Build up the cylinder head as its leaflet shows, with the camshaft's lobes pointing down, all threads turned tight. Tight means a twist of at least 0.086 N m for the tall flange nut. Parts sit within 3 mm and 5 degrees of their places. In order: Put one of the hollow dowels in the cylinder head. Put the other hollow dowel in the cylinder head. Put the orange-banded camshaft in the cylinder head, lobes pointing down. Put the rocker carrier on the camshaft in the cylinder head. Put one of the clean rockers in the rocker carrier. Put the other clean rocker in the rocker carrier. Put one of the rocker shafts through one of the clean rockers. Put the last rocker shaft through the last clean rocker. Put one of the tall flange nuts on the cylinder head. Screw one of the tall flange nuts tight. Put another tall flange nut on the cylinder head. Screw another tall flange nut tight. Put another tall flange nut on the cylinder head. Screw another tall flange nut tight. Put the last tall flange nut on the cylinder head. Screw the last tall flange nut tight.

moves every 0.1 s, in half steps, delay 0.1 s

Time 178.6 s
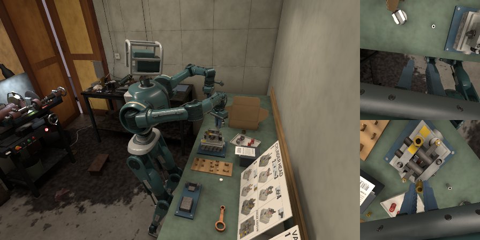C531 R552683529500600500437500578013e510620467 L542663578500600500462500408024e513622646

R501512498
R500514500
R500510500
R500506500501500498500
hold
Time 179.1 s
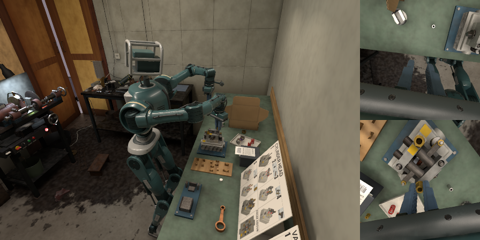C531 R552686528500600501437500578013e510621466 L542663577500600500462500408024e513622646

hold
R501504498500550500500
R502502499500600500500e499492502
R502502499500618500500
R502502499500618500500e499486504
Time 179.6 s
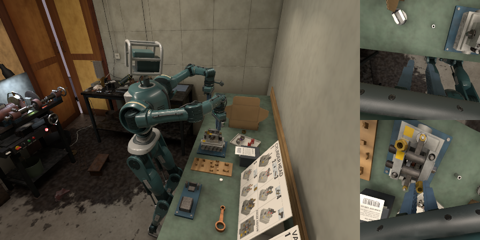C531 R552686528501600501503499600013e510620466 L542663578500600500462500408024e513622646

R501502498500618500500
R501502498500618500500e499488504
R501502498499618502500
R501502498499618502500e498488506
R501502498500618500500
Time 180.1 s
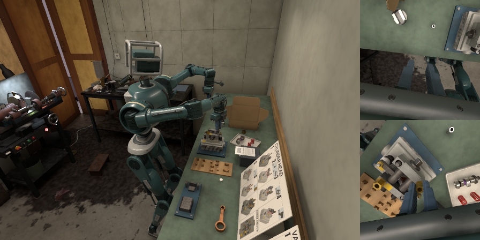C531 R552686528501600501587499550013e509616467 L542663578500600500462500408024e513622646

R501502498500616500500e498482508
R501502498499616502500
R501502498499618502500e497484510
R501502498500618500500
R501502498500618500500e496480509
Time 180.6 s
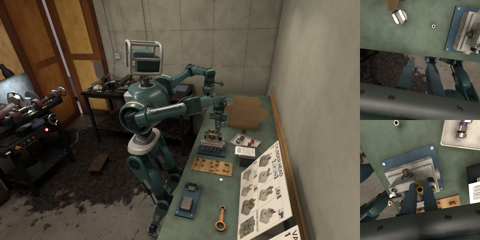C531 R552686528501600500583499444013e509612469 L542663578500600500462500408024e513622646

R502502499500618500500
R502502499500618500500e494480513
R502502499500618500500
R502502499500618500500e494480513
R502502499500618500500
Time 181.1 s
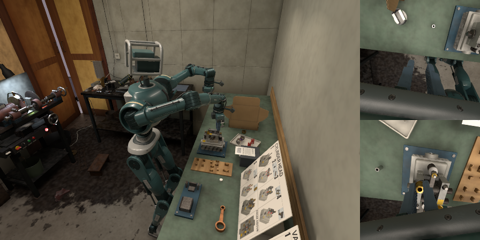C531 R551686529501600500485500401013e507606473 L542663578500600500462500408024e513622646

R502502499500618500500
R502502499500618500500e499500502
R502502499502618501500
R502502499502618501500e501502496
R503502497500610500511e501504496
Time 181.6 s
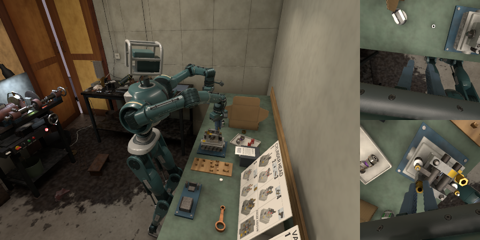C531 R551686529501600501404501470013e507605474 L542663578500600500462500408024e513622646

R503502497500568500500
R502502501500524500500
R499500502
R498500501500490500500
R498498499500448500500
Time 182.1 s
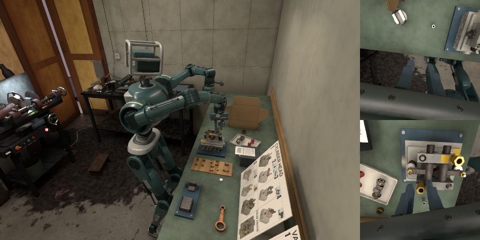C531 R552687528501600500400501498024e507605474 L542663578500600500462500408024e513622646

R501498498500406500500
R500500500500388500500e506520485
R499500502500382500500
R500500500500382500500e505520489
R501500498500382500500
